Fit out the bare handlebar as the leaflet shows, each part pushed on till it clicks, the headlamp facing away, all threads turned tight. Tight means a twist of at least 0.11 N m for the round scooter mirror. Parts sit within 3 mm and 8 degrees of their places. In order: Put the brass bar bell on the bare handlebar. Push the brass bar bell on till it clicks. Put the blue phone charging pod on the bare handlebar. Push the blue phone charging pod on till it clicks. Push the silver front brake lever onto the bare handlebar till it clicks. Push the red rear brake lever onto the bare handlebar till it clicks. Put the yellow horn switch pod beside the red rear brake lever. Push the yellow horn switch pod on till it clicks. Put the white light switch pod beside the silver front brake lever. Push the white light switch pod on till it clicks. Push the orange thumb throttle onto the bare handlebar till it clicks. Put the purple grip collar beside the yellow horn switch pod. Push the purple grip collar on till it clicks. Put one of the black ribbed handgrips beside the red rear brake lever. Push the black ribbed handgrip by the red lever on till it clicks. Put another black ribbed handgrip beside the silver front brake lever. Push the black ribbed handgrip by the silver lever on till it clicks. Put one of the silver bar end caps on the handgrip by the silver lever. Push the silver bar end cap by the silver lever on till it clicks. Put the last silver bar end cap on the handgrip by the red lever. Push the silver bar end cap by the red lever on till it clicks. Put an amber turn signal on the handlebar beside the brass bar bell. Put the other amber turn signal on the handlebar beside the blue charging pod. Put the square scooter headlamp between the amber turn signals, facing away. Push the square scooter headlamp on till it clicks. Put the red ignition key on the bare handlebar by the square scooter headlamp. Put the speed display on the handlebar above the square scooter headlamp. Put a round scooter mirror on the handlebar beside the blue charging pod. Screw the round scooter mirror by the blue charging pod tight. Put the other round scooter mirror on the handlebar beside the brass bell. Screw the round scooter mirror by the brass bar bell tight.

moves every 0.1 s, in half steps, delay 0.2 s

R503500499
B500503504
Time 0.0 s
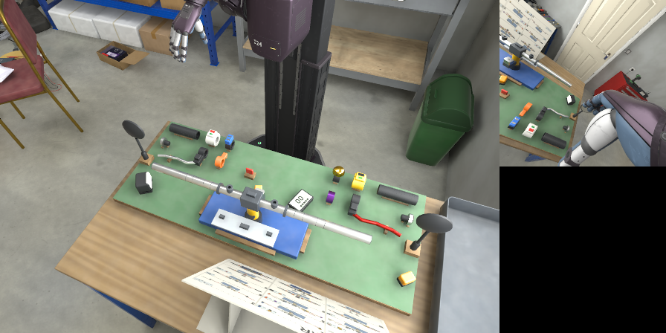C553 R455630451500600500441500419081t513490603i518589604m503590605r489590602l476588586e430577526

B500511514
B500523528
B500534542
B499544555
B499552564
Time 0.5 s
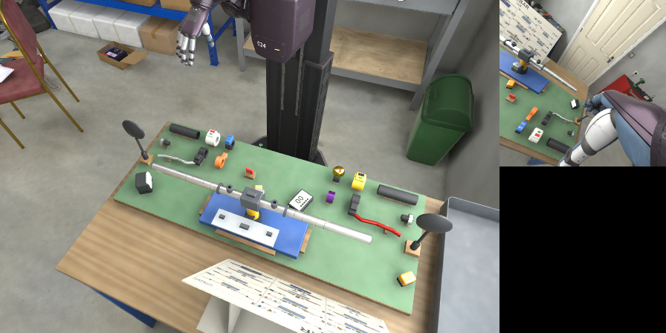C553 R467630442500600500447500415081t513490603i518589604m503590605r489590602l476588586e437576514

B498558571
B498560575
B497562578
B497561576
B497557571
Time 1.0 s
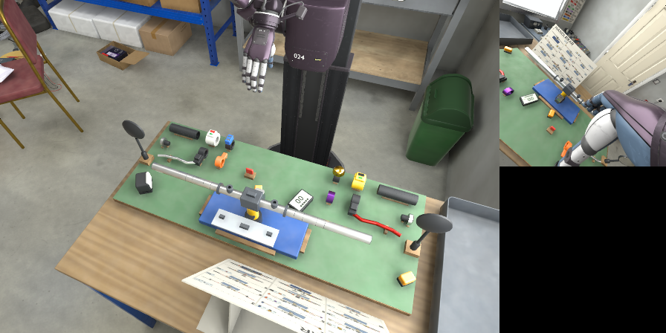C553 R510630417500600500468500405081t513490603i518589604m503590605r489590602l476588586e460576485

B498551564
B499544555
B500535544
B500524530
B500512516
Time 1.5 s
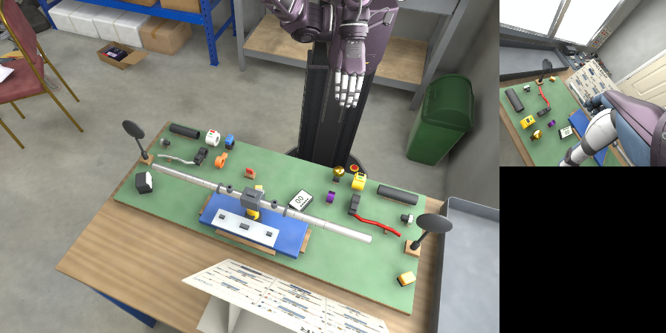C553 R559630402500600500491500400081t513490603i518589604m503590605r489590602l476588586e496577456

hold
hold
hold
hold
hold
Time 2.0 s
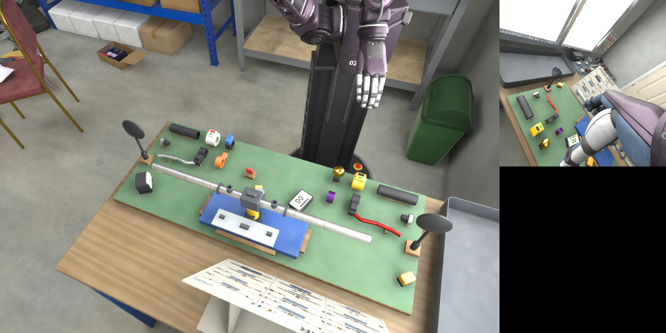C553 R566630401500600500496500400081t513490603i518589604m503590605r489590602l476588586e505577450

R504522497501492503500
R495546496502482505500
R491574491503466512500
R492590489503452517500
R496594489502442519500e480546462
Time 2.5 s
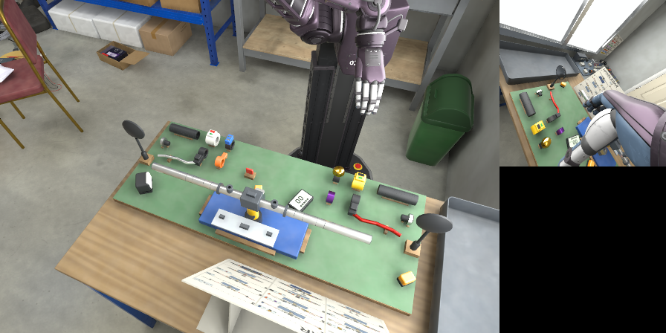C553 R566636401498600501504501400081t513490603i518589604m503590605r489590602l476588586e504579448

R495592491501438521500
R494586493499438522500
R494584495497438521500
R494584495495438520500
R494586495493436519500
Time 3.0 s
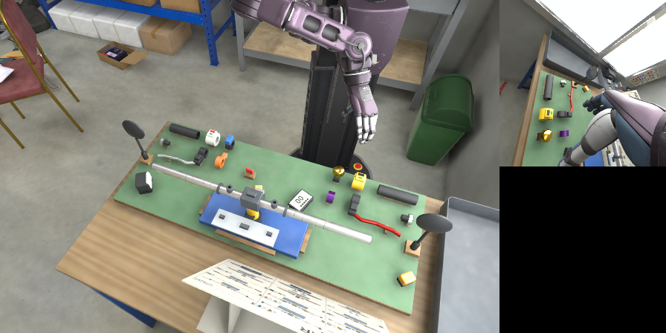C553 R563659398480598496552507415081t513490603i518589604m503590605r489590602l476588586e499590439

R492590494490438517500e475576473
R492592494489442515500e469594477
R492588494490454513500e474586481
R492572494491466509500e481570489
R496540498496482505500
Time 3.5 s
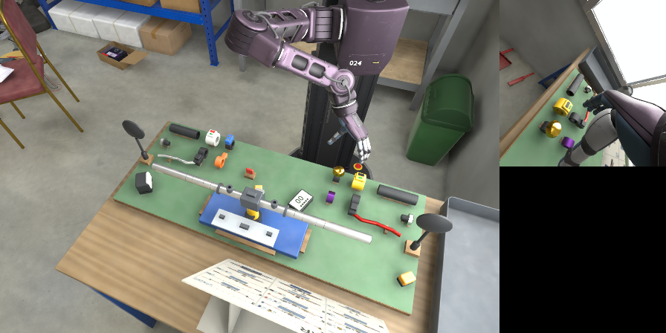C553 R560684395473593474588513454081t513490603i518589604m503590605r489590602l476588586e493612431

R500514500
hold
R504498502500500500500
hold
hold
hold
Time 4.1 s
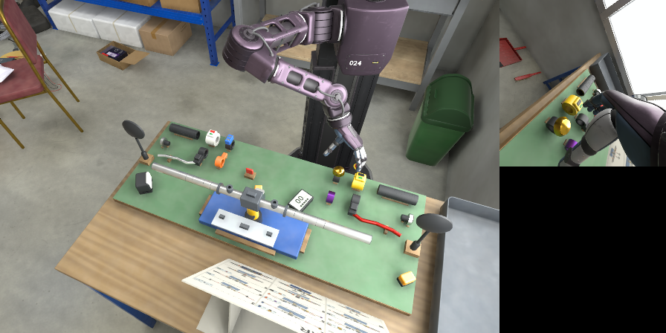C553 R560689395474592470591514461081t513490603i518589604m503590605r489590602l476588586e491616430

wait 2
Rm500499500
Ri498500500m500487500r500493501l500499501
Ri497500500m500460488r500468497l501483506
Ri496500500m501453471r501447476l505456499
Ri497500500m502464460r502454458l506447476
Rm502484469r501476461l504465460
Ri499500500r500496478l502487468
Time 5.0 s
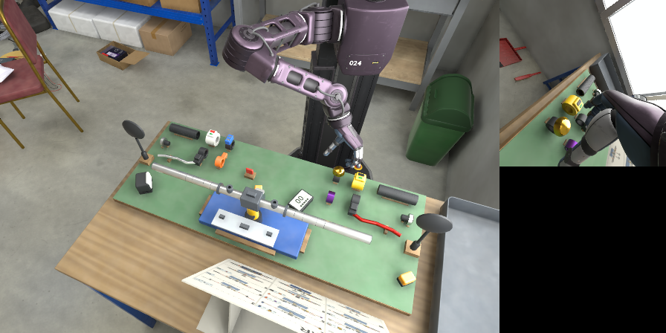C553 R560689395474592470591514461063t513490603i514589604m504541578r491538581l481545585e491616430

Rm500499495r500500494l500500485
Rr501500498l501500498
R504502502t500511501i500488501r501500496l500501497
R504506502
R503510499500498500500t500514501i500487501
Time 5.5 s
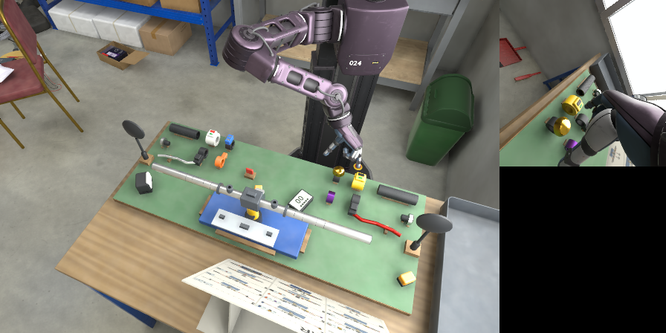C553 R560689395474592470591514461057t513492604i513586605m505536563r492533558l482532552e491616430

R503512499t500512500i500488500
R502512501t500511500i500494500
R504510502499498502500t500505500i500496500
R503510499t500503500i500497500
R503510499t500503500i500495500
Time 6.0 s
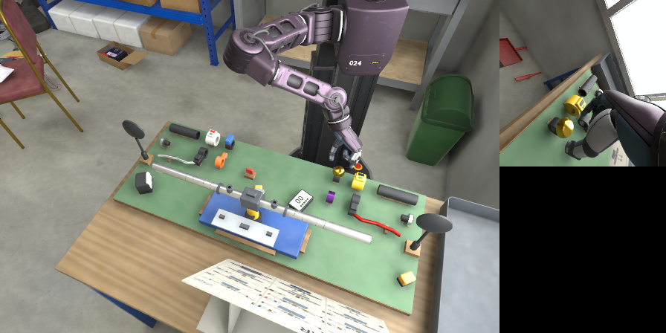C553 R560691395474592470591514462031t513509605i513569605m505536563r492534555l482533550e492618429

R502510501t501519497i501479496m500500498r500500498l500500498
R502510501t500508499i500491499m500500499r499500500l500500499
R502510501t500497500i500505500r500500501l501500500
R502510501i499512502m500500501r500500501l500500501
R502510501
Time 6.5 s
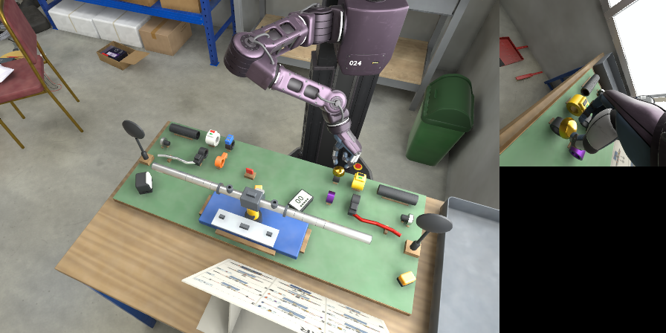C553 R560694394473592470592514462015t513519604i513558604m505536561r491533555l482533549e492621428

R501510498
R500510500
R502512501
R502512501
R501510498
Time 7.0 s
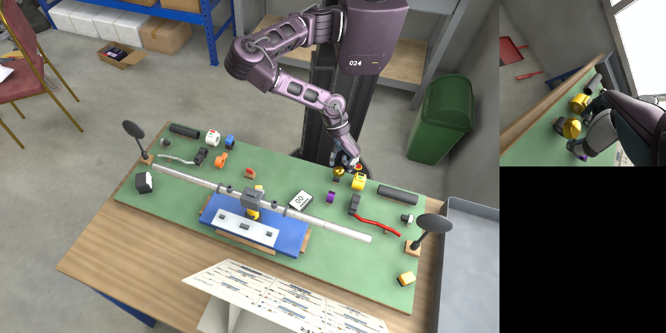C553 R560697394474592470592514462027t513512604i513566606m505536562r492533555l482533550e492623427

R500510500
R500512500
R502510501
R502504501
hold
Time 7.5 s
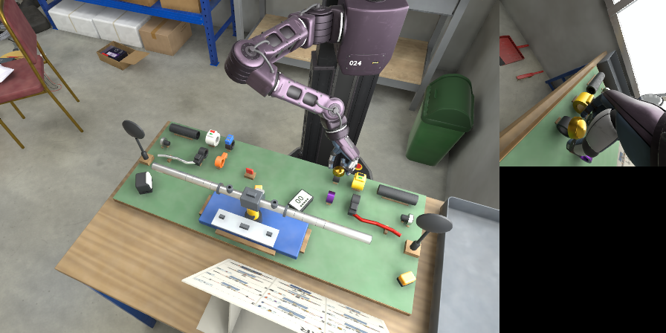C553 R560700394474592470592514462027t513512604i513566606m505536562r492533555l482533550e492625427

hold
R502500501t500506500i500495500
R502502501
Ri500494500
R502502501t500504500i500494500
Rt500499500i500498500
Rt500508499i501492498m500500499r500500499
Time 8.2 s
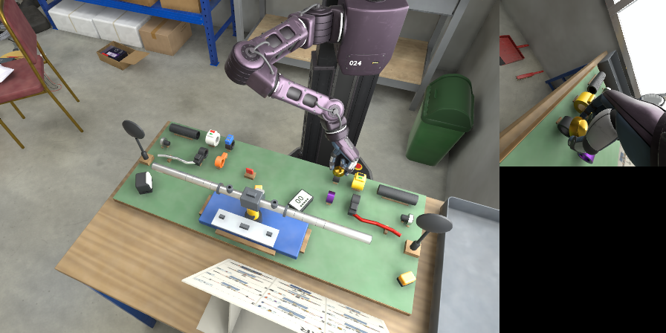C553 R560701394474592470592514462020t513517604i513562606m505536562r492533555l482533550e492625427

Rt501516496i502484495m500500497r500500498l501500498
Rt502522494i503479494r500500497
Ri502481494m500500497
R500498500t502521494i503480494m500500497r500500498l501500498
R501484498r500500498
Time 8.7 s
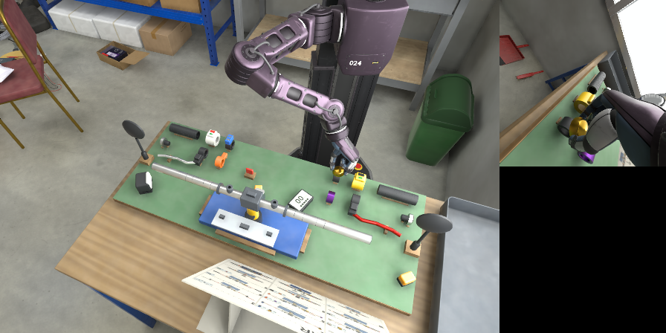C553 R560701394474592470592514463017t513519604i513559605m505536559r492533553l482533548e492626427

R503470493m500500497r500500498l500500498
R507460477
R512458457t502520494i502481494m500500498r500500498l500500498
R517458431m500500498r500500498
R522458411e536474475
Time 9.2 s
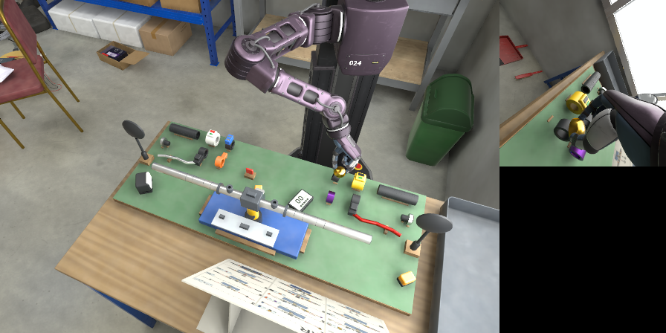C553 R560695390473592470592514462013t513521604i514556605m505536555r492533551l482533546e492622427

R526462399m500501498r500501498l500501498e546482469
R528464398e554482466
R531462397e561482465
R532460400498502499500
R528460398t503520494r499501499l500501500
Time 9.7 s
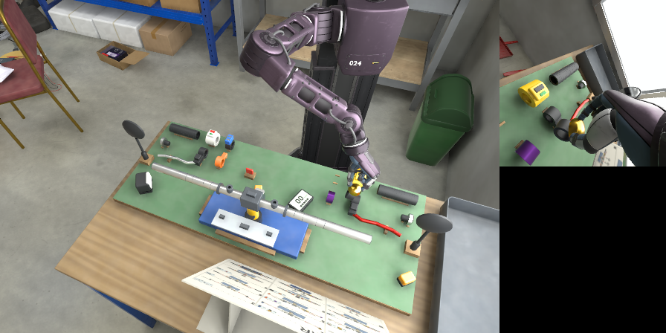C553 R566685367473592470592515463013t513521604i515556605m505537553r492534548l482534543e503615421

R522464398
R515464394
R508466395
R498470406r500501500
R490476422
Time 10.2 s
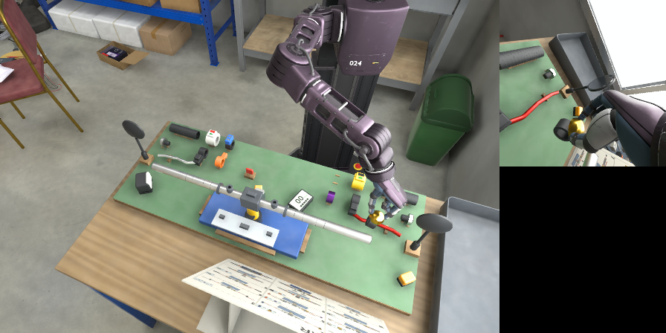C553 R572676341474592471591514462013t514522604i515556605m505537553r491535547l482535543e518618412

R483484452
R481490475
R485494490
hold
hold
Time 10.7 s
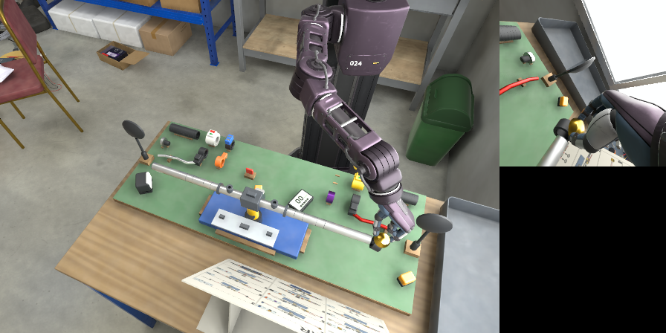C553 R568672326474592470591514462013t514522604i515556605m505537553r491536547l482535543e532625407

hold
hold
Rt504520494i501481494
R501498503
hold
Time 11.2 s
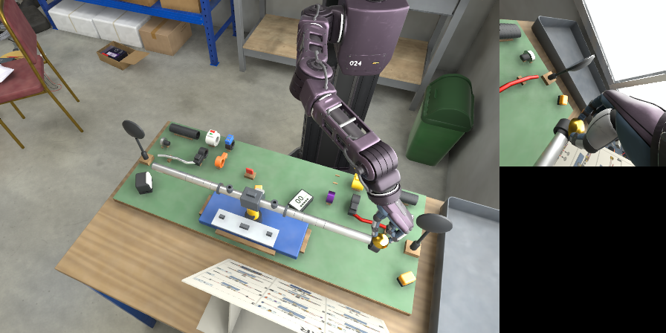C553 R568672326474592470591514462013t514522604i514557605m505537553r491536547l482535543e532625407

hold
Rt500518494i503481493
hold
Rt498518494
R503498504
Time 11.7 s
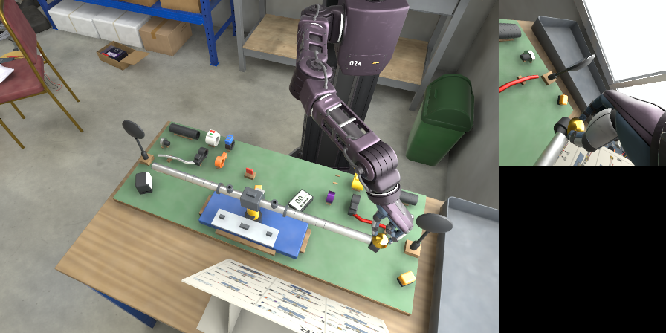C553 R568671326474592470591514462012t517522604i513557605m505537553r491536547l482535543e532625407

hold
hold
hold
R500496504497494496500
R499494506493486492500
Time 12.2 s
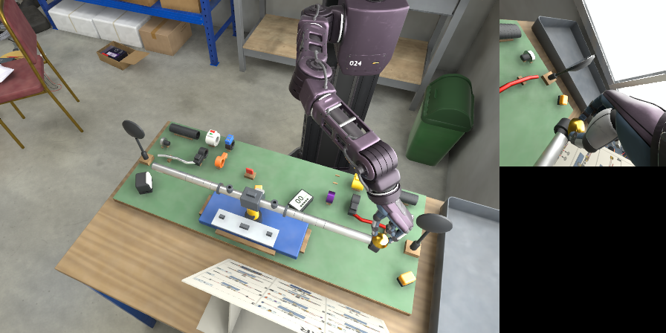C553 R568671326474592470591514462012t515522604i513557605m505537553r491536547l482535543e532625407

R498492508492482489500
R498492508493482488500e473504505
R499494506493482488500
R499494506492484489500
R500496504494488493500
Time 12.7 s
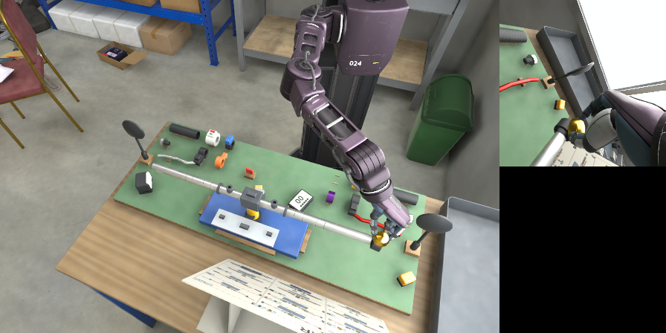C553 R568670327485592463596505473012t515522604i513557605m505537553r491536547l482535543e526626408

hold
hold
Rt499519494
hold
R503498504
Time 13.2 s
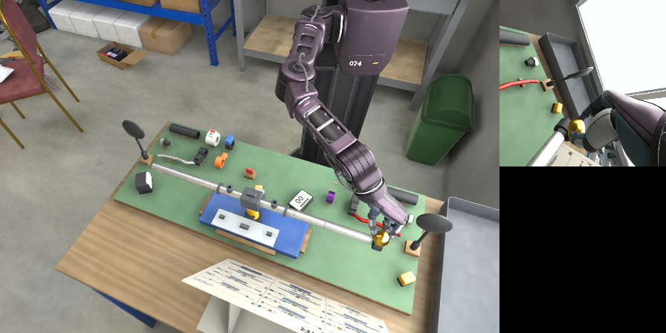C553 R568670327491591459598500479012t515522604i513557605m505537553r491536547l482535543e523628409

hold
hold
hold
R501498503505506498500
R499498502509510495500
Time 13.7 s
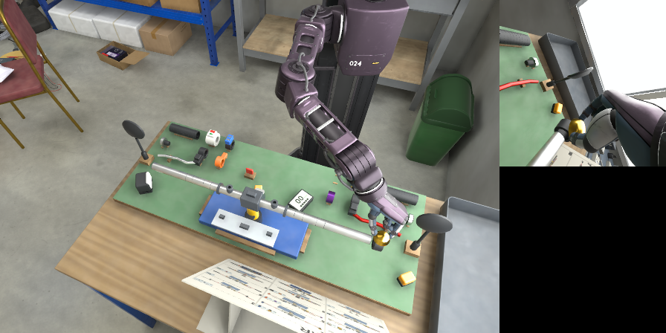C553 R568670327491591459598500479012t513522604i513557605m505537553r491536547l482535543e523628409

R499498502506510496500
R496498503
R496498505
R496498505
R496498505
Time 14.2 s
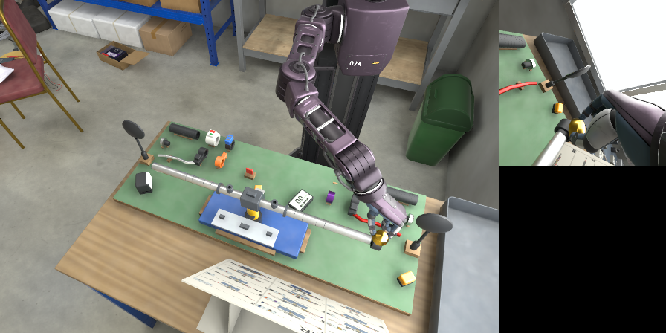C553 R567670327491593463596499474012t513522604i513557605m505537553r491536547l482535543e523627409

R496498505
R495498506
R495498506
R496498505
hold
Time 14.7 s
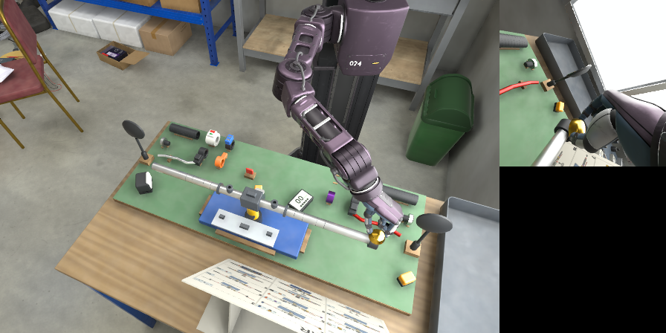C553 R565670328491593463596499474012t513522604i513557605m505537553r491536547l482535543e520627409

hold
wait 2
R478498514
R451498523501500498500
R425496533
R418498538
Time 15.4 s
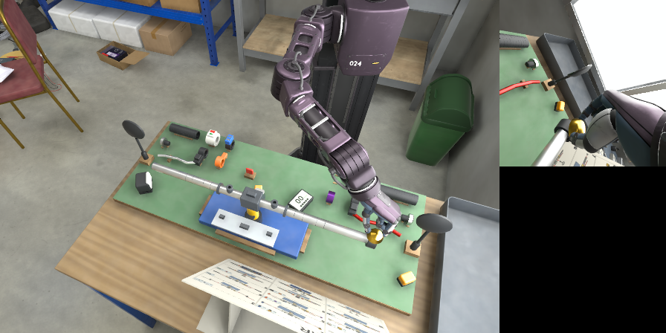C553 R562670330491593463596499474012t513522604i513557605m505537553r491536547l482535543e515627411

R414498541502500501500e430496540
R412498540e436496543
R413498539503498499500e442500543
R412498540
R415498539503500499500
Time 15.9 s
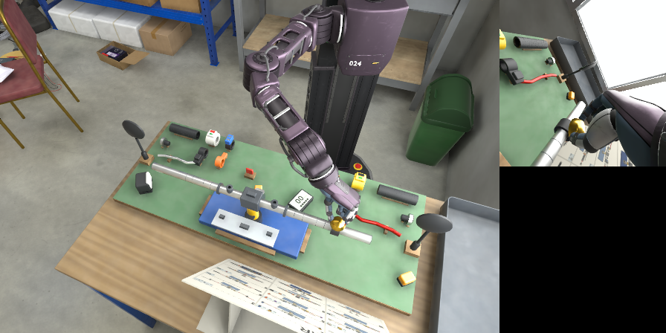C553 R540670338492593464596498474012t513522604i513557605m505537553r491536547l482535543e498627422

R420498538
R437498530
R457498520
R480498510502500501500
R496498505
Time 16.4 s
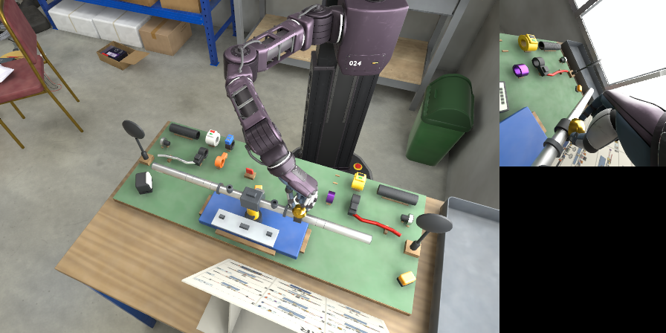C553 R522669346493593465597498474012t513522604i513556605m505537553r491536547l482535543e489629430

hold
hold
Rt501510498i501490498
Rt501500500i500499500
Rt500498500i500502500
Rt500496500i500504500
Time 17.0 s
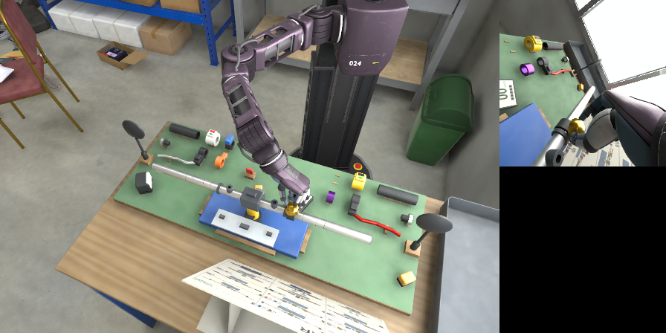C553 R519669347493594466596498474014t513521604i513557605m505537553r491536547l482535543e488629431

Rt499494500i500506500m500499502r500500501l500500501
Rt499494500i500506500m500500505r500497503l500499503
Rt500496500i500503500m500500506r500499505
Rt500499500m500500505r500499503l501498504
R501490503497504501500m500500505r500500502l500500503
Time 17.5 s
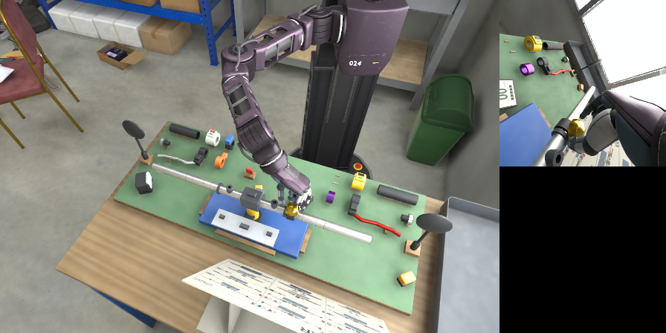C553 R519669347493594466597498474024t513514604i513564605m505537557r492534550l481534545e488629431

R503476504497510501500r500500502
R505468503494524504500l500500501
R509470500490540506500m500500501r500500502e487462523
R516482499487554509500r500500502l501500501e490458522
R521498499486564511500l501500501
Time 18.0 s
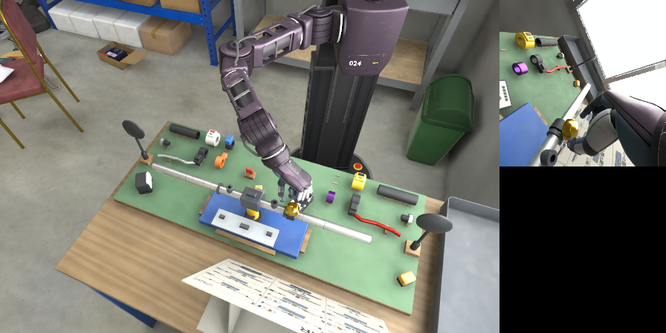C553 R519665347485592464591499459023t513514604i513564605m505537562r492534553l482533549e486625434

R526512497486570511500
R525516494484574515500r500500501l500499501
R526518492485578517500
R525516490486580520500
R527516486490582522500
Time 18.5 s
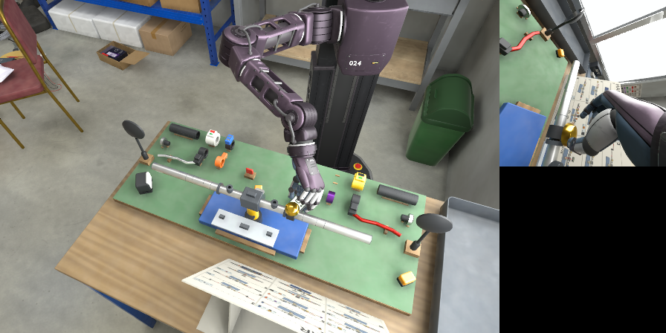C553 R523667346454584472553500415023t513514604i513564605m505537562r492534555l482533550e491617430

R526516483495582524500e621482418
R524516482500580524500e645472423
R520516481502576523500e664476434
R514518484502568519500e659494449
R507518490502554514500e636512465
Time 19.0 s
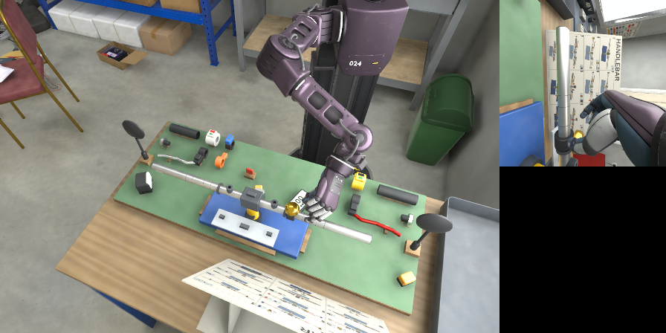C553 R528671343431572509488501401023t513514604i513564605m505537562r492534555l482533550e521614412

R502512496502536510500e591520481
Re544512492
hold
hold
hold
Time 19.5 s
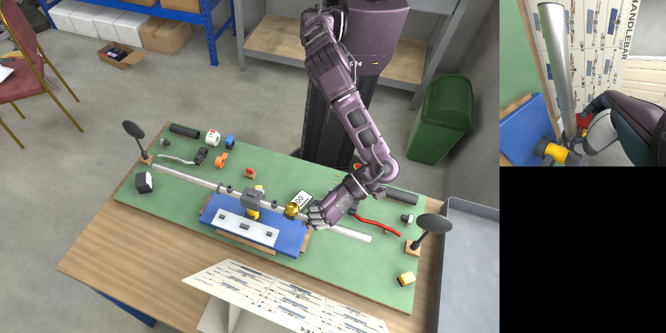C553 R528674342431567529462500408023t513514604i513564605m505537562r492534555l482533550e541615407

R493508506500502500500t500505500i500495500
R484514510
R479518512t500505500i500495500
R482514509t500504500i500495500
R488510507t499504500
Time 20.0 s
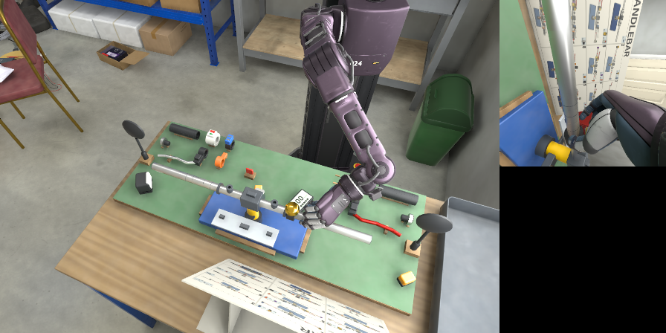C553 R525676343431567529461500408017t513519604i513560605m505537562r492534555l482533550e538616408

R489506508500496500500t500502499i500497499
R483502512500482500500t500507498i500492498m500500498r500500498l501500498e457484511
R476498518500472500500t501511497i501488497m500500497e439474517
R469498519500488500500r500500497
R463500518499504502500m500500497l501500498
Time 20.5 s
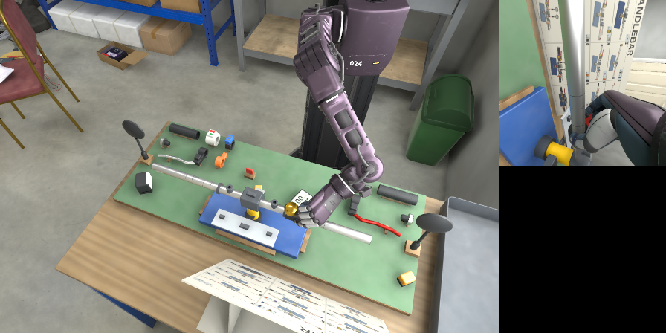C553 R523678345429567524468500405011t514523604i513555605m505537561r492534554l482533549e534615408

R464502516499492502500r500500498
R467502518499470502500m500500497r500500498l500500498
R466502515500484500500
R467506509500510500500i501487496m500500497r500500498l500500498
R467508504501520503500
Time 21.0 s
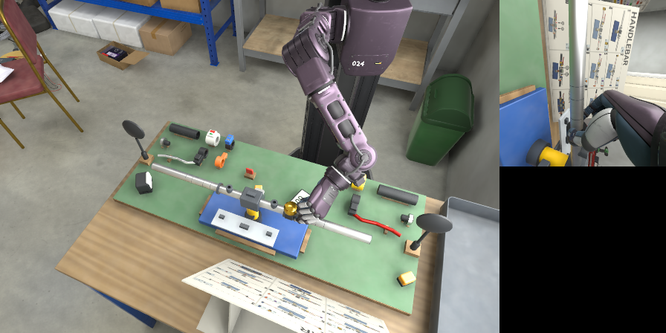C553 R522677346427567512484500401009t520526603i514558606m505537557r492533551l483533546e526610411

R470508508m500500498r500500498l500501498
R481508507501508503500
R492508503501510503500m500501498r500501498
R493508501
hold
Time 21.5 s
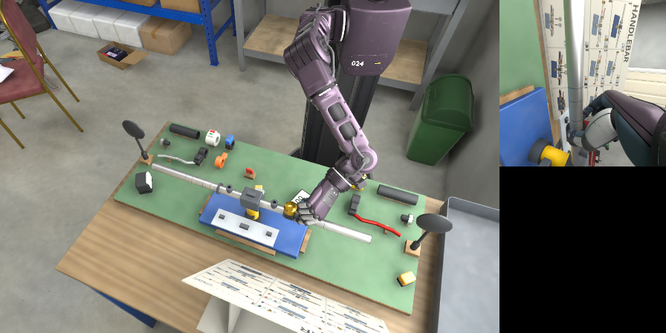C553 R522677345428567518475500403011t519524604i514556605m505537554r492533549l482534544e527611411

hold
R496502500500516500500r500501500l500501499
R507498494500528500500t496507498i501492498m500499502r500500501l500500501
R523484489t497500500i500499500m500498506r500500503l500499503e555514486
R535468488500508500500t498496500i499505500m500499506r500499507l500499506e551492495
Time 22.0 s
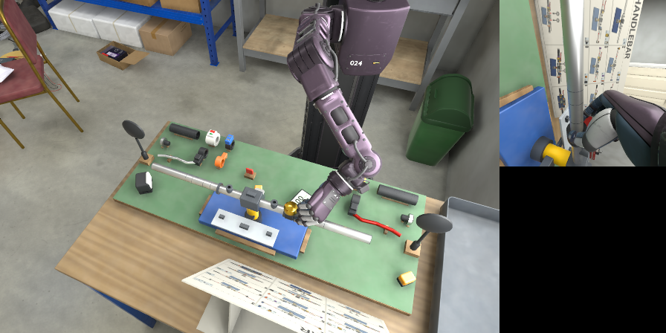C553 R522677345429567524468499405011t515523604i513555605m505538553r492535548l482534543e530614409

R530458492500502500500t499494501i499507501e533482500
R511462501m500500502e512482503
R488468507i500502500m500500502
R474474512m500500502
R480482510m500500502
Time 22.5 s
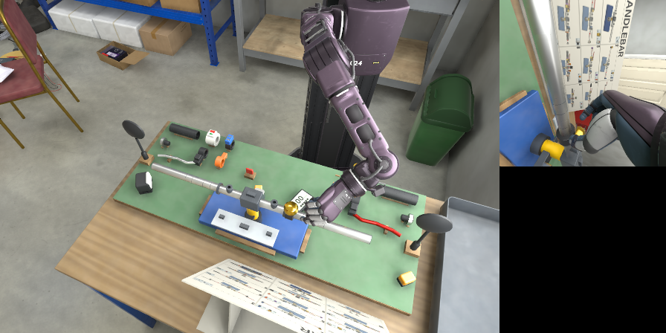C553 R526669343431567529461500408018t512518605i512561605m505536559r492534555l482533549e538612409

Rm500500502
R501498503
hold
hold
hold
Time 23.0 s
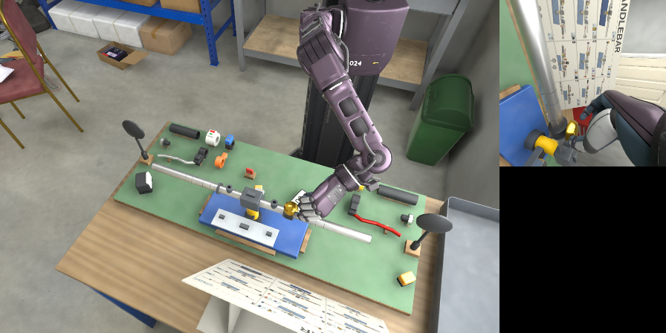C553 R523668344431567529461500408018t512518605i513561605m505536562r492534555l482533549e536610410

hold
R504488502e502488501
R504470502e502472501
R504456502e502458501
R503452504e500454500
R501460503e500458500
R501476503
